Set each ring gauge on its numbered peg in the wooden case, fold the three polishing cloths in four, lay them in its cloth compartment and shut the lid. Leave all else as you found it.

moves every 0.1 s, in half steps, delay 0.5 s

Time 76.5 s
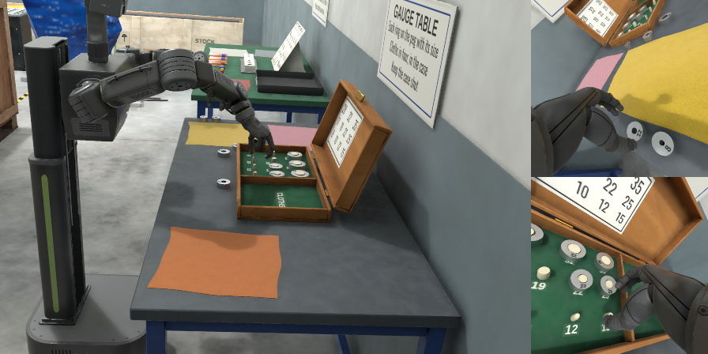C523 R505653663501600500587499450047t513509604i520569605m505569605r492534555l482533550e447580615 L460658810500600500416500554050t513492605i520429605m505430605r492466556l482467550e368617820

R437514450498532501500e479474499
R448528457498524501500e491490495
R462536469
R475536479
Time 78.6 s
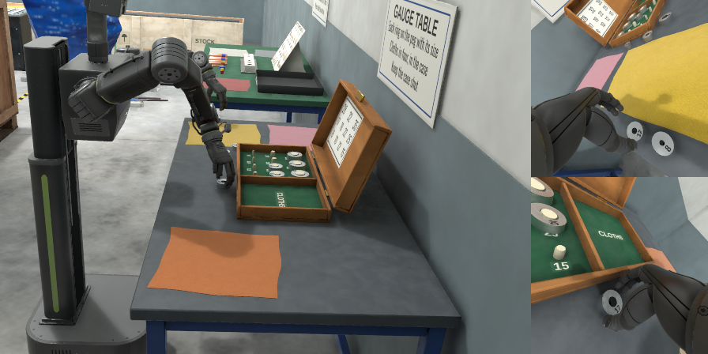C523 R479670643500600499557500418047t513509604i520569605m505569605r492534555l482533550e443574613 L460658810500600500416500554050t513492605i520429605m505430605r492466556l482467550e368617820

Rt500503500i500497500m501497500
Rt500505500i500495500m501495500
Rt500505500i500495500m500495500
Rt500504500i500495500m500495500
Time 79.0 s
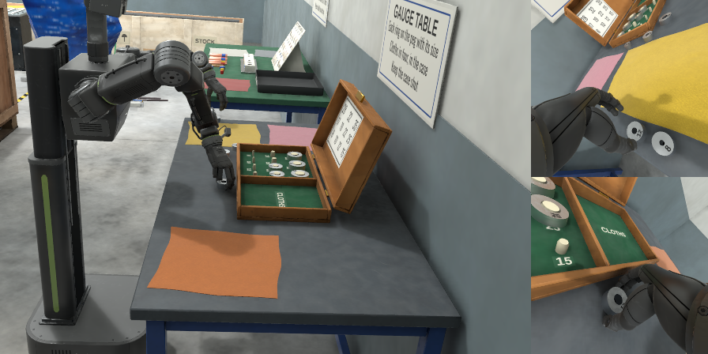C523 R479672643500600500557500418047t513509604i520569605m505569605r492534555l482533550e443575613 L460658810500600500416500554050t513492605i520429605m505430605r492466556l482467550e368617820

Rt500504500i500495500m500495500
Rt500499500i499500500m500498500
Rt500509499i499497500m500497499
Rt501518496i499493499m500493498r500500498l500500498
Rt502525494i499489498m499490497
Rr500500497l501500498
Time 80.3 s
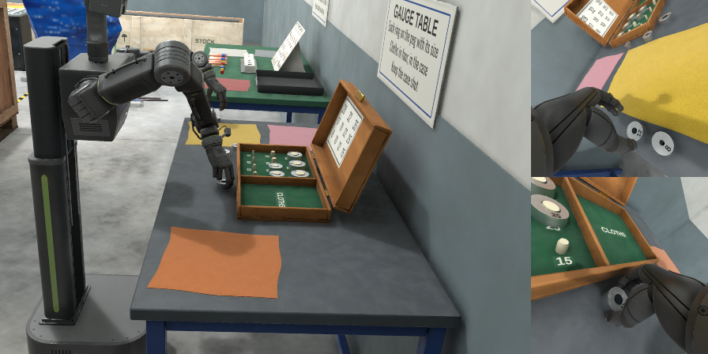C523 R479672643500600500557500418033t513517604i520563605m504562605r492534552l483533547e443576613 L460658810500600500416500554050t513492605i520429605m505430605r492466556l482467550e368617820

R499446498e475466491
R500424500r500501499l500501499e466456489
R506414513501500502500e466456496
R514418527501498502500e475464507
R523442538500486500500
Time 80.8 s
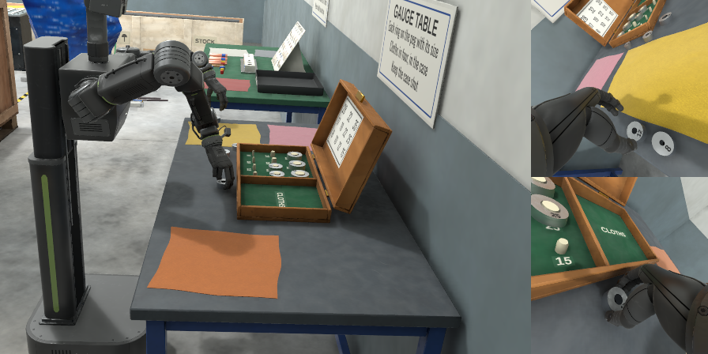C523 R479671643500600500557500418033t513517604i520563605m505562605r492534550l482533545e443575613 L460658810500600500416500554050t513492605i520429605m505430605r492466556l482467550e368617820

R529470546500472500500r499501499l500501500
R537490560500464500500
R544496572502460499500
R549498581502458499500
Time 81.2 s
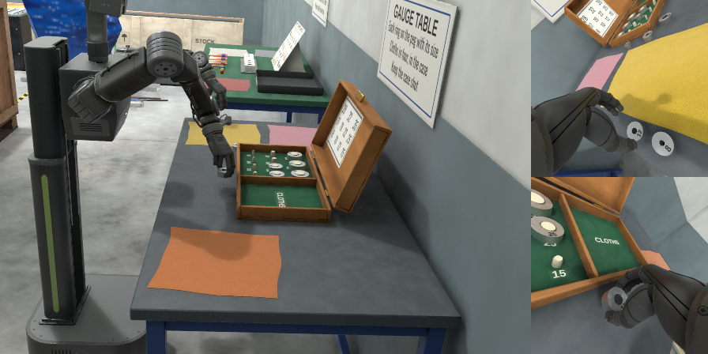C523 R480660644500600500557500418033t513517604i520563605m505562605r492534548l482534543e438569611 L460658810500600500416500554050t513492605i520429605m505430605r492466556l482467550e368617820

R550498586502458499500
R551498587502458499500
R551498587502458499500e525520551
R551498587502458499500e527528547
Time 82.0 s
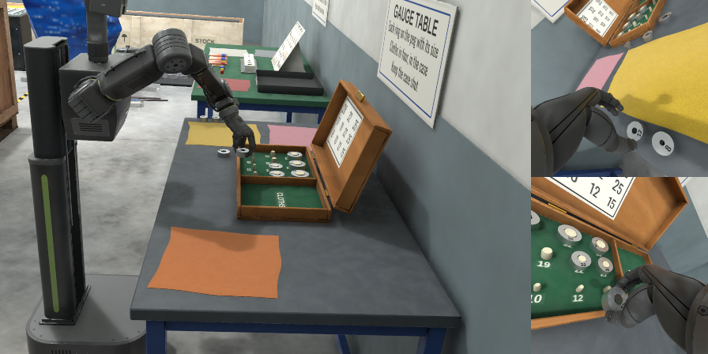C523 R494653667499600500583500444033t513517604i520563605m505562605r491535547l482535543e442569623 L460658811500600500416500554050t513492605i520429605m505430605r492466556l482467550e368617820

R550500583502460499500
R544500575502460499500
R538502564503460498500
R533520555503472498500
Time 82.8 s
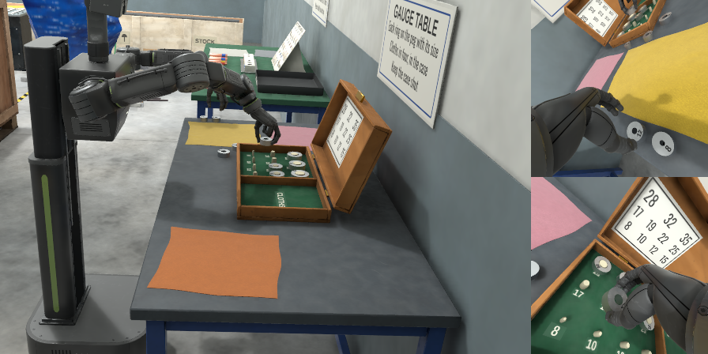C523 R513653699498600500600502494033t512516604i520562605m505562605r491536547l482535543e454588637 L460659811500600500416500554050t513492605i520429605m505430605r492466556l482467550e368617820

hold
hold
hold
hold
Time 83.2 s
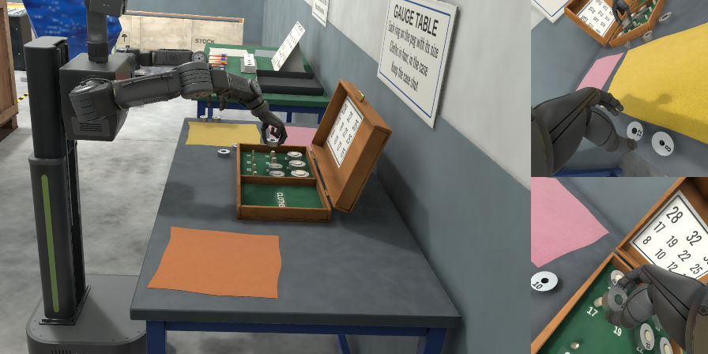C523 R518658707499600500600501504033t512516604i520562605m505562605r491536547l482535543e455593643 L460658810500600500416500554050t513492605i520429605m505430605r492466556l482467550e368617820

R499498498
R500502500
R500504500
R500506500
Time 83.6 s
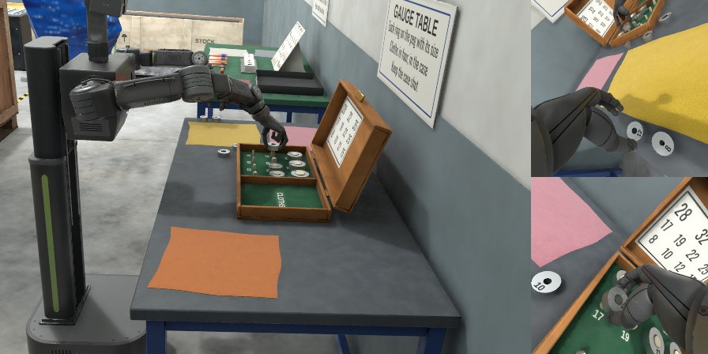C523 R518661708499600501600501504033t512516604i520562605m505562605r491536547l482535543e456596644 L460658810500600500416500554050t513492605i520429605m505430605r492466556l482467550e367617820

R497506500
R497508500
R496508498
R498510497
R498510497
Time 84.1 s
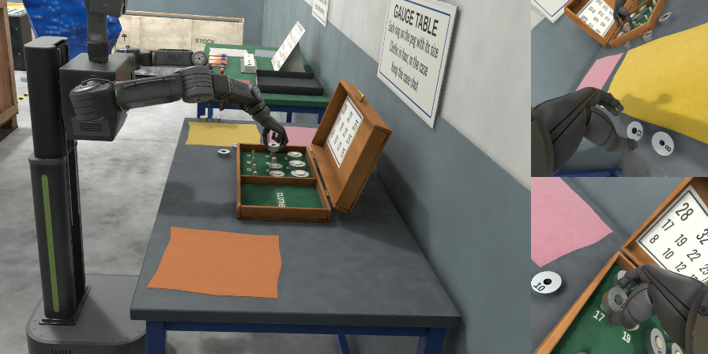C523 R519662708499600501600501504033t512516604i520562605m505562605r491536547l482535543e456596645 L460658810500600500416500554050t513492605i520429605m505430605r492466556l482467550e368617820

R498510497
R499510498
R499510498
R499510498
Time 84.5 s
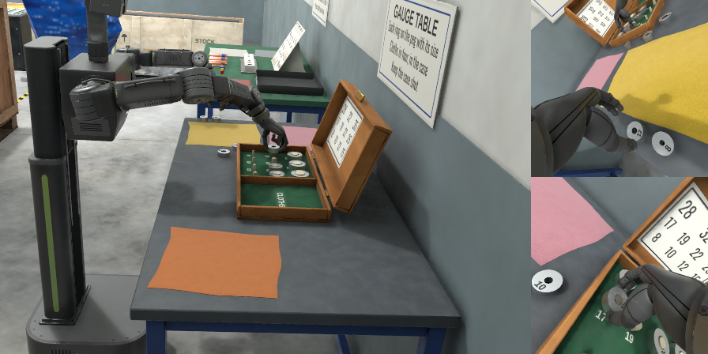C523 R519664708499600501600501504033t512516604i520562605m505562605r491536547l482535543e456597645 L460658811500600500416500554050t513492605i520429605m505430605r492466556l482467550e368617820

R496510498
R496510498
hold
R499502498
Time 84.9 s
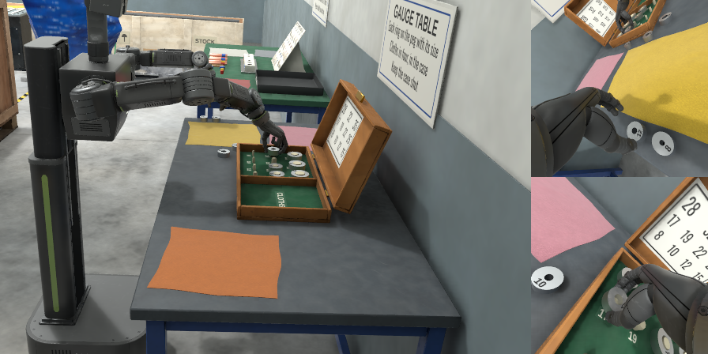C523 R519666708499600501600501504033t512516604i520562605m505562605r491536547l482535543e456598645 L460658810500600500416500554050t513492605i520429605m505430605r492466556l482467550e368617820

hold
hold
hold
R498500497t501512498i499493499m500494498
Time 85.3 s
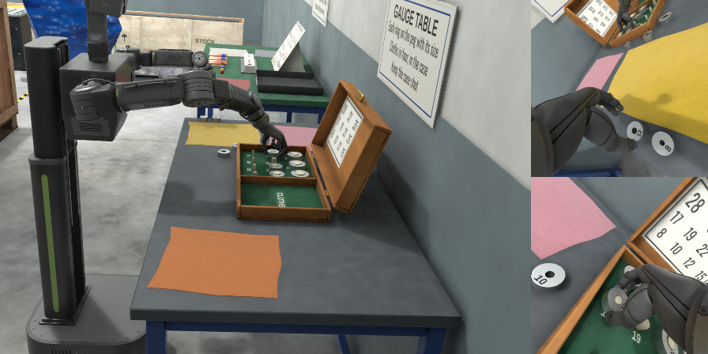C523 R519668708499600501600501504033t512516604i520562605m505562605r491536547l482535543e456600646 L460658811500600500416500554050t513492605i520429605m505430605r492466556l482467550e368617820

Rt500501500i500500501m500499500
Rt500499500i500501500m500501500
Rt500499500i500502500m500502500
Rt500499500m500502500
Rt500498500i500503500m500503500
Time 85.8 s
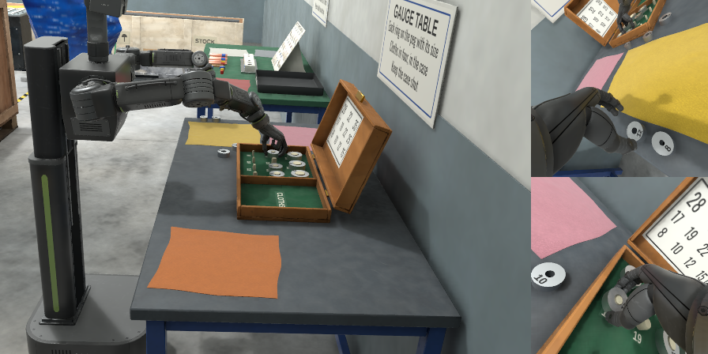C523 R519669708499600501600501504033t512516604i520562605m505562605r491536547l482535543e456600646 L460658810500600500416500554050t513492605i520429605m505430605r492466556l482467550e368617820

Rt500496500i500503500m500503500
Rt500497500m500502500
Ri500501500
hold
Ri500499500
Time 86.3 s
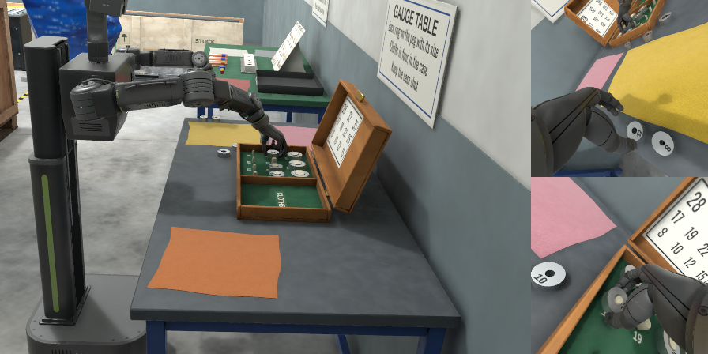C523 R519669708499600501600501504039t512513604i520565605m505565605r491536547l482535543e456600646 L460658811500600500416500554050t513492605i520429605m505430605r492466556l482467550e368617820

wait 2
R497484500
R497468500
R496438498r500499503l500499502
R490418497500502500500t501501500i500501500
R476424499499510498500r500498506l501498505
R460446498499520498500m501500500r500500504l500500503
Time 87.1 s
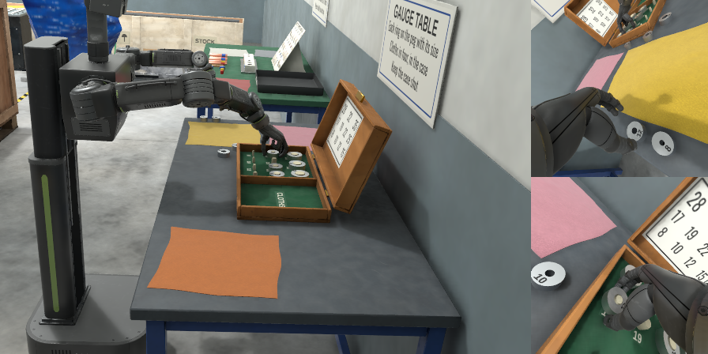C523 R519669708499600501600501504044t512510604i520566605m505567605r491536547l482535543e456600646 L460658810500600500416500554050t513492605i520429605m505430605r492466556l482467550e368617820

R444472501500530500500r500500503l500500503
R434486501500538500500r500500502
R426494500500542500500
R423498500500542500500l501500501e485470530
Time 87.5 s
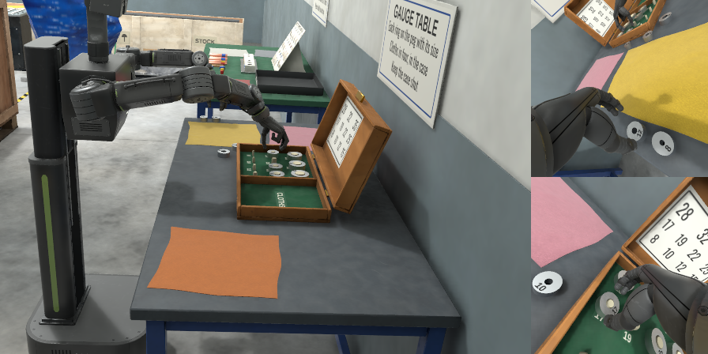C523 R518660708499600501600501504044t512510604i520566605m505567605r491535549l481534544e455595645 L460658811500600500416500554050t513492605i520429605m505430605r492466556l482467550e368617820

R422500501498542501500r500500501
R422498501498544501500e490486529
R420498502498544501500l500499501e486480537
R422498501498544501500r500499501e475464545
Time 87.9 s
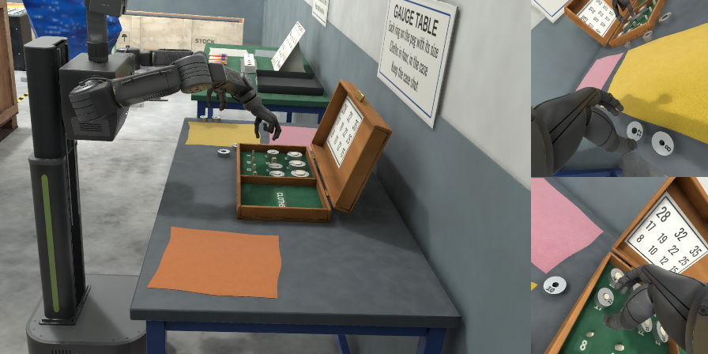C523 R510653709500600501599500488043t513511604i520567605m506567605r491535553l481534548e453588645 L460658811500600500416500554050t513492605i520429605m505430605r492466556l482467550e368617820

R424498501498542501500e463452557
R429500500498542501500e459454558
R435512498498534501500e468472550
R440528499500524500500e481490538
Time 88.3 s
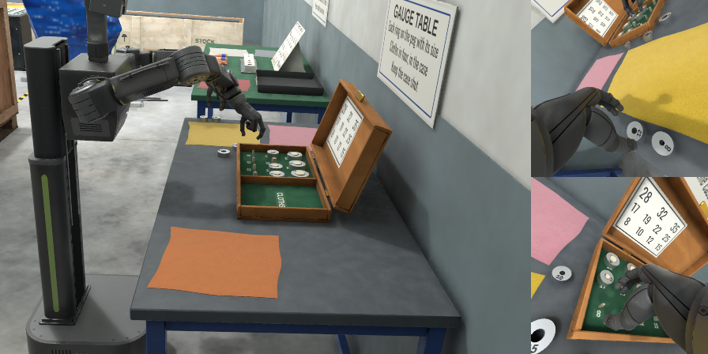C523 R497653709501600501593500463043t513511604i520567605m506567605r491534555l482534549e451583649 L460658811500600500416500554050t513492605i520429605m505430605r492466556l482467550e368617820

R456536499500514500500e495508527
R470536498e504518518
R483524498
hold
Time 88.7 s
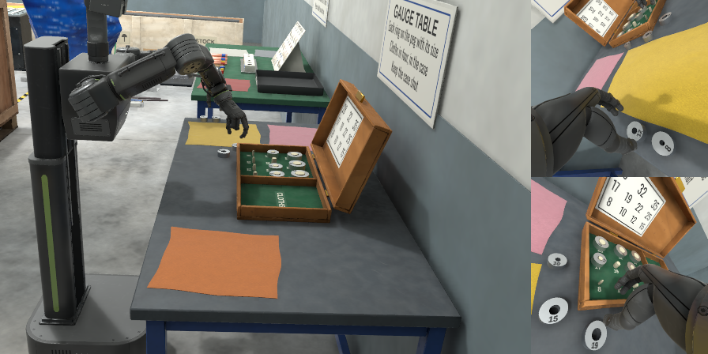C523 R484653710501600500581500441043t513511604i520567605m506567605r492533556l482533550e446576657 L460658811500600500416500554050t513492605i520429605m505430605r492466556l482467550e368617820

hold
hold
hold
R499504498t500497500i500503500m500503500
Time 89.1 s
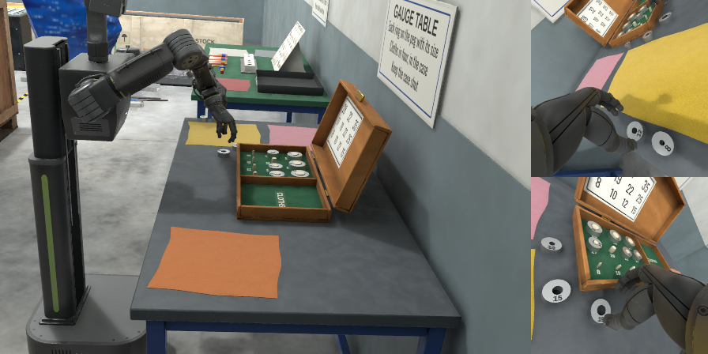C523 R476658710501600500574499432043t513511604i520567605m506567605r492533556l482533550e444575662 L460658810500600500416500554050t513492605i520429605m505430605r492466556l482467550e368617820

R499512498m500504500
R499526498e512524503
R499538498e517534505
R499546498e518540506
R498546497500498500500e517540505
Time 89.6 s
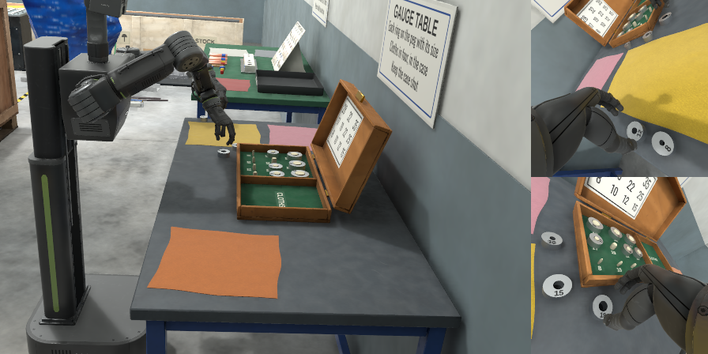C523 R475659710501600500573500432043t513511604i520567605m506567605r492533556l482533550e444576663 L460658810500600500416500554050t513492605i520429605m505430605r492466556l482467550e368617820

R498538497
R498526497
R499514498500500500500
hold
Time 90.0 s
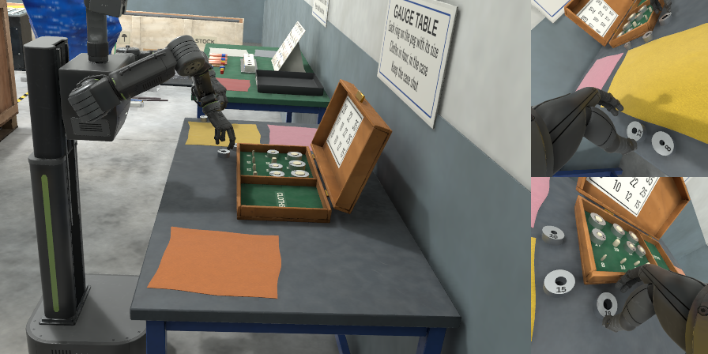C523 R475665710500600500573500432049t512509604i520570605m506571605r492533556l482533550e446579663 L460658811500600500416500554050t513492605i520429605m505430605r492466556l482467550e368617820

hold
hold
Rt500504500i500497500m500497500
Rt500506500i500495500m500495500
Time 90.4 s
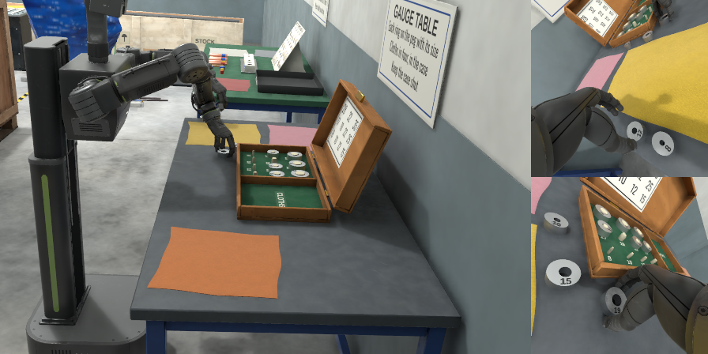C523 R475671710500600500574500433049t512508604i520570605m506571605r492533556l482533550e448585664 L460658810500600500416500554050t513492605i520429605m505430605r492466556l482467550e368617820

hold
Rt500505500i500495500m500495500
Rt500504500i500494500m500495500
Rt500499500i499499500m500495500
Rt500504500i499498500m500498500
Rt501514498i499494499m500495499r500501498l501500498
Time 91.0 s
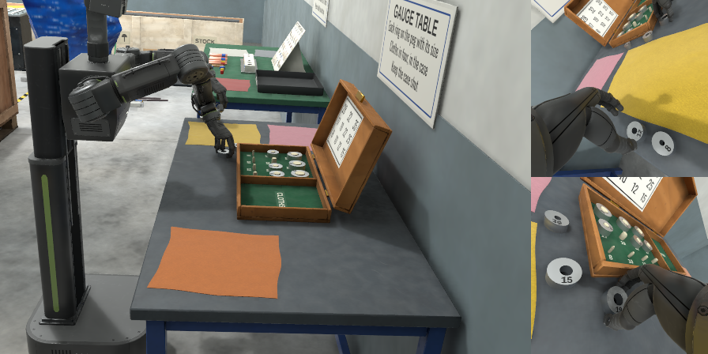C523 R475672710500600500574500433042t513512604i520567605m506567605r492533556l482533550e448586664 L460658811500600500416500554050t513492605i520429605m505430605r492466556l482467550e368617820

Rt502524495i499489498m499492497r500500497
Rt502525493i499488497m499490496
Rt502525493i499486497m499488496r500500498l501500498
Rr500500498
Rm500488497r500500498l500500498
Rr500500498l500500498
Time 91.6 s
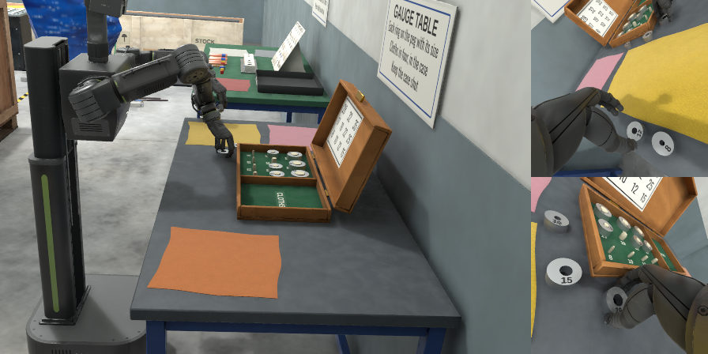C523 R475671710500600500574500433037t512514605i520564606m506564606r492534555l482533550e448586664 L460658810500600500416500554050t513492605i520429605m505430605r492466556l482467550e368617820

hold
Rr500500498l500500498
R498496497
R498486497
R499472498r500501498l500501499
R499448498e486464496
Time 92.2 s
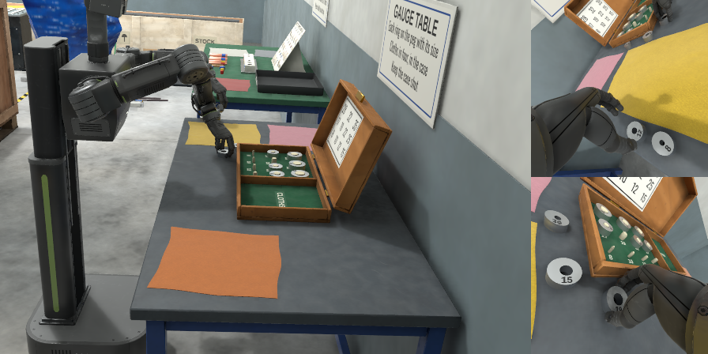C523 R475672710500600500574500433035t512516604i521564605m505563605r492533551l482533546e448586664 L460658810500600500416500554050t513492605i520429605m505430605r492466556l482467550e368617820

R500426497e477446493
R509414493e474440487
R523418487501496502500e479450481
R541442481501486502500r500501499l500501499e497474464
R556468474500474500500e516502449
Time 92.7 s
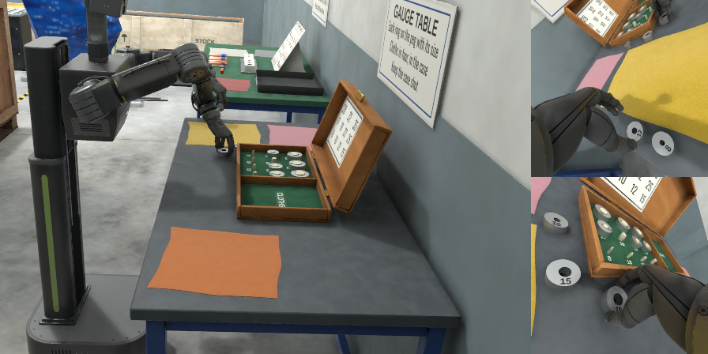C523 R475670710500600500574500433035t512516604i521564605m505563605r492534549l482533544e448584663 L460658811500600500416500554050t513492605i520429605m505430605r492466556l482467550e368617820

R571488467500464500500e532526434
R580496462500462500500e529526436
R586498460502462499500e521520443
R589498458500462497500e517520448
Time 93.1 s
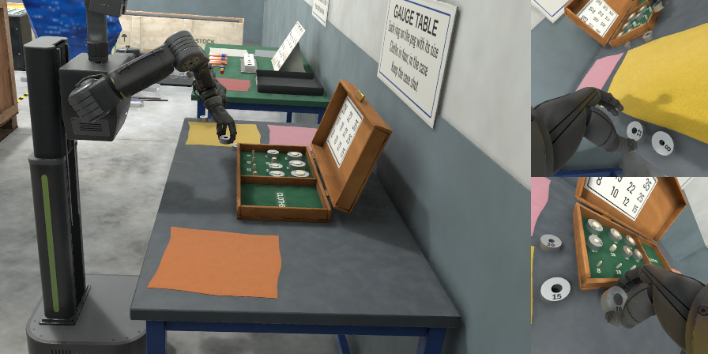C523 R477657709500600500574500433035t512516604i521564605m505563605r492534548l482534543e444575661 L460658811500600500416500554050t513492605i520429605m505430605r492466556l482467550e368617820

R590498459500460497500e519530444
R589498458500460497500e519534444
R581498461502460499500e521542445
R572502466502464499500e519546449
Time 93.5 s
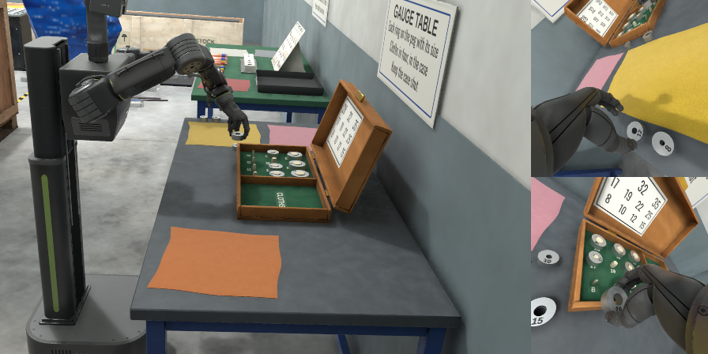C523 R489653704499600500585501448035t512516604i521564605m505563605r492535547l482535542e448577651 L460658810500600500416500554050t513492605i520429605m505430605r492466556l482467550e368617820

R562520472502474499500e520556464
R550540476e521566478
R535546483e517558492
R520540489
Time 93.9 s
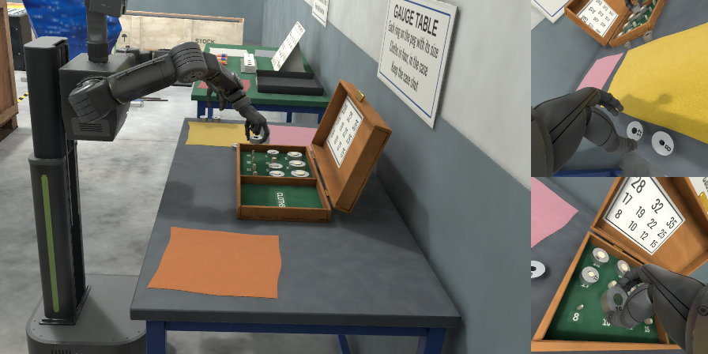C523 R506653697499600500596501472035t512516604i521564605m505563605r492535547l482535542e451582638 L460658811500600500416500554050t513492605i520429605m505430605r492466556l482467550e368617820

R506524495
hold
hold
hold
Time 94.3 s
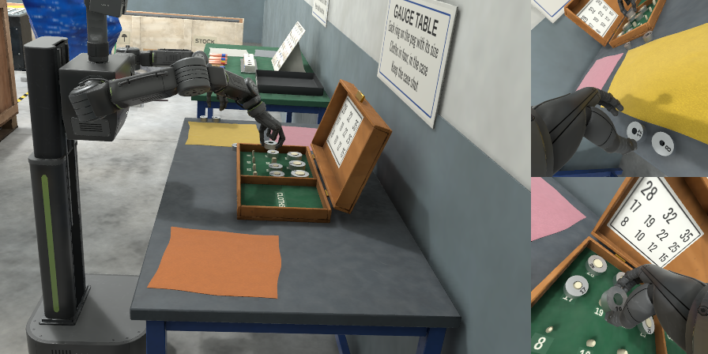C523 R516656693499600500599501486035t512516604i521564605m505563605r492535547l482535542e454590634 L460658810500600500416500554050t513492605i520429605m505430605r492466556l482467550e368617820

hold
R499498498
R499500498
R499504498
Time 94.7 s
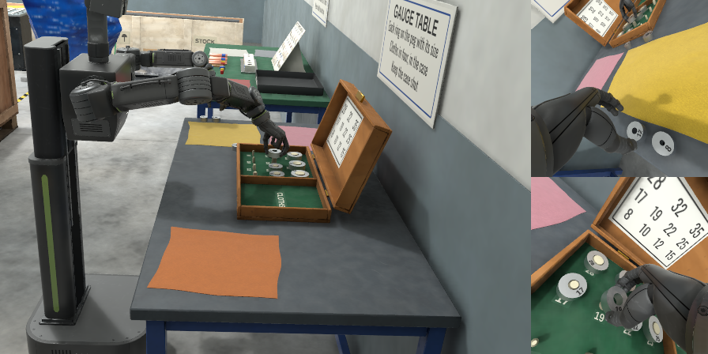C523 R519661691499600500599501486035t512516604i521564605m505563605r492535547l482535542e455595633 L460658811500600500416500554050t513492605i520429605m505430605r492466556l482467550e367617820

R499504498
R499506498
R499508498
R499510498
R499510498
R497508500
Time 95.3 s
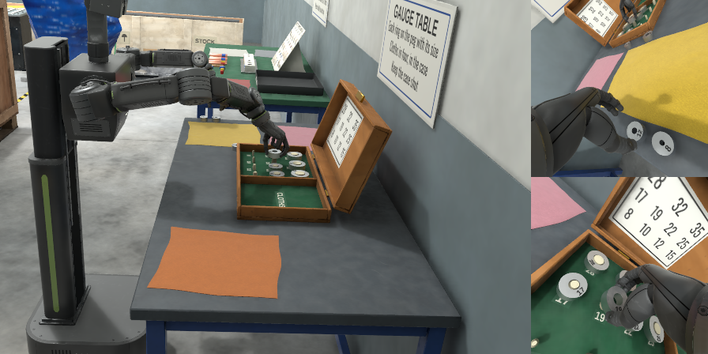C523 R519662691500600500599500486035t512516604i521564605m505563605r492535547l482535542e455595633 L460658810500600500416500554050t513492605i520429605m505430605r492466556l482467550e368617820

R496510498
R498510497
R498510497
R499510498
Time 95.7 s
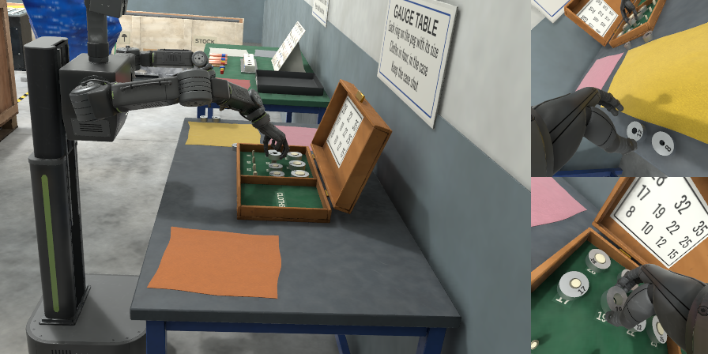C523 R520664692500600500599501486035t512516604i521564605m505563605r492535547l482535542e456596634 L460658810500600500416500554050t513492605i520429605m505430605r492466556l482467550e368617820

R499510498
R498508497
R498506497
hold
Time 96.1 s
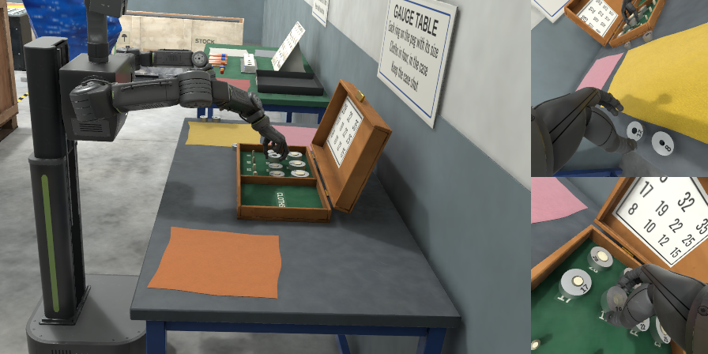C523 R519666692500600500599501486035t512516604i521564605m505563605r492535547l482535542e456597634 L460658811500600500416500554050t513492605i520429605m505430605r492466556l482467550e368617820

hold
hold
R499500498t501513498i499493499m500494499
Rt500499500i500499500m500499500
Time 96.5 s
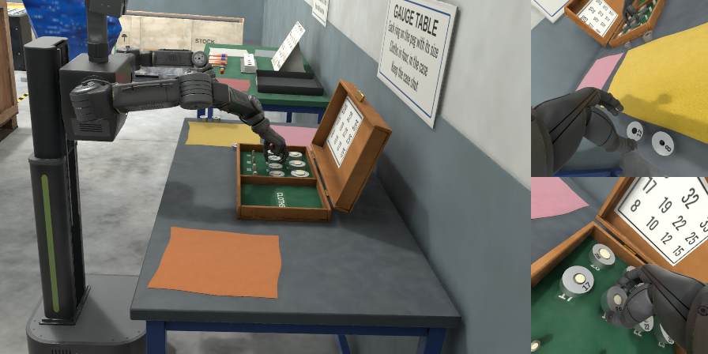C523 R519668692500600500599500486035t512516604i521564605m505563605r492535547l482535542e456598634 L460658811500600500416500554050t513492605i520429605m505430605r492466556l482467550e368617820

Ri500501500m500501500
Rt500499500i500502500m500502500
Rt500499500i500503500m500502500
Rt500498500i500503500m500503500
Rt500497500i500503500m500503500
Ri500501500
hold
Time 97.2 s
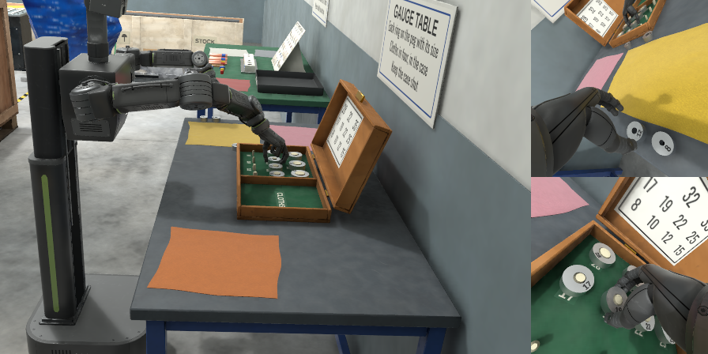C523 R520669692500600500599500486039t512513605i521565605m505564605r492535547l482535542e456599634 L460658810500600500416500554050t513492605i520429605m505430605r492466556l482467550e368617820

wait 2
R496486498
R496468498
R497438500r500499502l500499502
R491418505500498500500t501500500r500499505l500499504
R471424528500492500500t501501500i499500500r500499504l500499503
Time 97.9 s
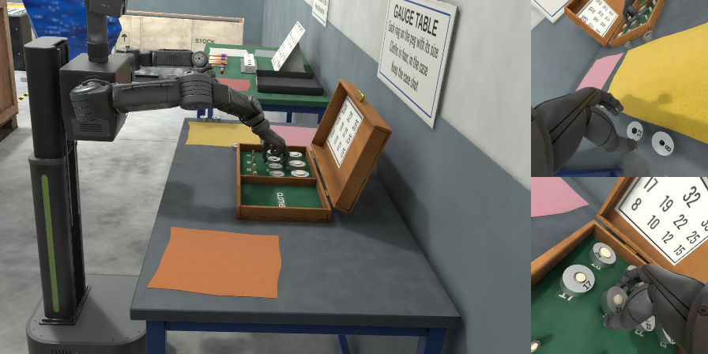C523 R519669692500600500599500486045t512510605i521568605m505568605r492535547l482535542e456599634 L460658810500600500416500554050t513492605i520429605m505430605r492466556l482467550e368617820

R447446552500488500500l501499505
R430470573500484500500t500501500r500501503
R422486582500482500500r500500503
R421494583500480500500
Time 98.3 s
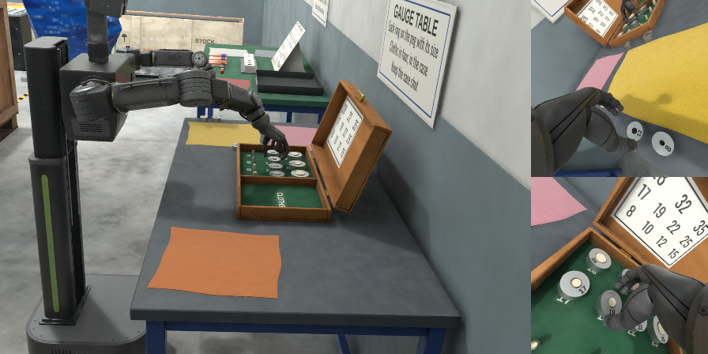C523 R519662692500600500599500486045t512510605i521568605m505568605r492534548l482534543e456596634 L460658810500600500416500554050t513492605i520429605m505430605r492466556l482467550e368617820

R419496585500480500500r500500502l500500501
R418496583500480500500
R419498582500482500500
R427512576500484500500
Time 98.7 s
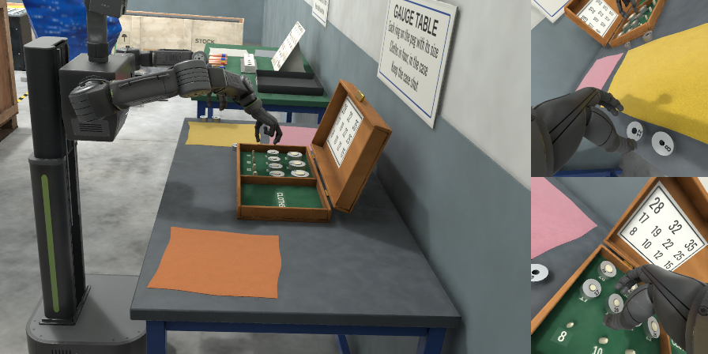C523 R511653701500600500600500494045t513511605i520568605m505568605r492534552l482533549e454590635 L460658811500600500416500554050t513492605i520429605m505430605r492466556l482467550e368617820

R438526564501486502500e505530545
R455534543e512550528
R473534524e514556514
R486524508e509540508
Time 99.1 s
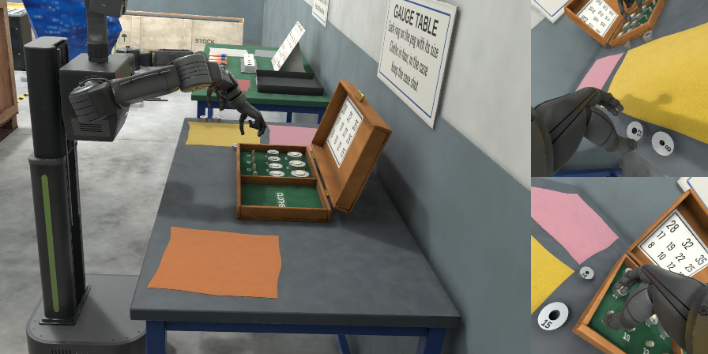C523 R497653717500600500600500506045t513511605i520568605m505568605r492534555l482533550e453588643 L460658810500600500416500554050t513492605i520429605m505430605r492466556l482467550e368617820

R494512502e505524506
hold
hold
hold
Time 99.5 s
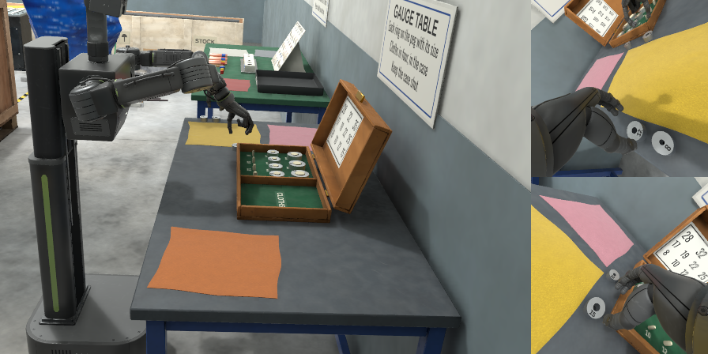C523 R487657727500600500599500513045t513511605i520568605m505568605r492534555l482533550e454591651 L460658811500600500416500554050t513492605i520429605m505430605r492466556l482467550e368617820

R500504497t500499500i500501500m500502500
R499512498e504522502
R499526498m500501500e507538499
R499538498t500499500e507542499
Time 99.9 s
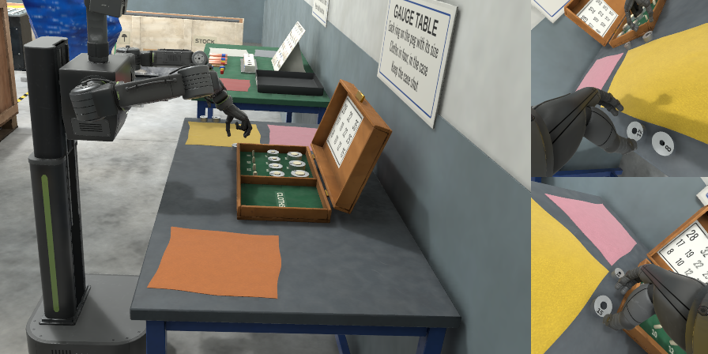C523 R486659728500600500599500513045t513511605i520568605m505568605r492534555l482533550e455596651 L460658811500600500416500554050t513492605i520429605m505430605r492466556l482467550e368617820

R500546497e507548502
R499546496e507558502
R498538497
R498526497500500497500
R499514498
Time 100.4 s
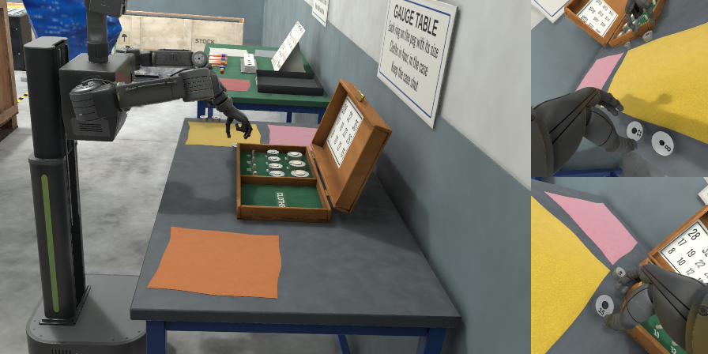C523 R486662728500600500599500513046t513510605i520569605m505569605r492534555l482533550e455599651 L460658811500600500416500554050t513492605i520429605m505430605r492466556l482467550e368617820

hold
hold
hold
Rt500503500i500497500m500497500
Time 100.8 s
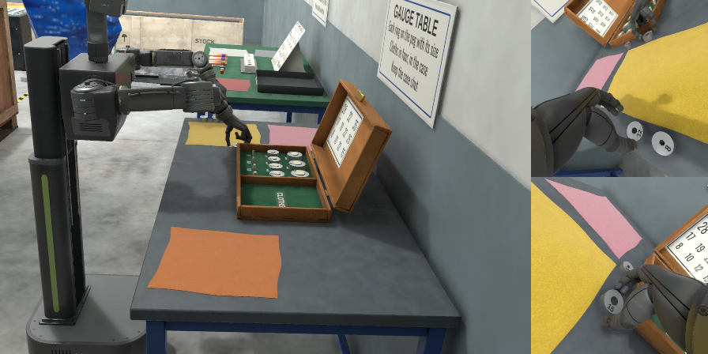C523 R486669728500600500599500513047t512510605i520569605m505569605r492534555l482533550e457608651 L460658811500600500416500554050t513492605i520429605m505430605r492466556l482467550e368617820

Rt500505500i500495500m500495500
Rm500495500
Rt500505500i500495500m500495500
Rt500504500i500495500m500495500
Rt500504500i500494500m500495500
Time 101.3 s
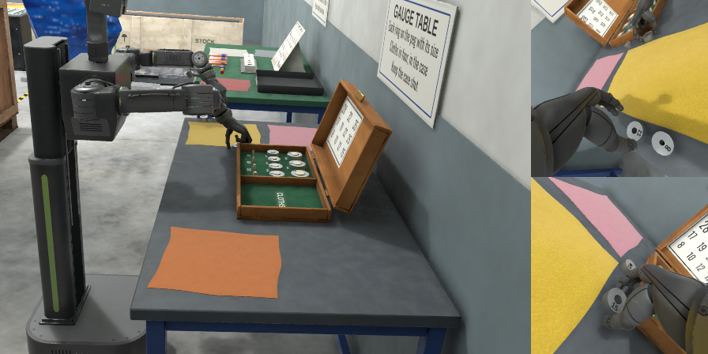C523 R486671728501600500599499513047t512510605i520569605m505569605r492534555l482533550e457609651 L460658811500600500416500554050t513492605i520429605m505430605r492466556l482467550e368617820

Rt500499500i500499500m500497500
Rt501509498i500496499m500496498
Rt502519496i499492498m500493497r500500498l500500498
Rt502526493i499488497m500490496
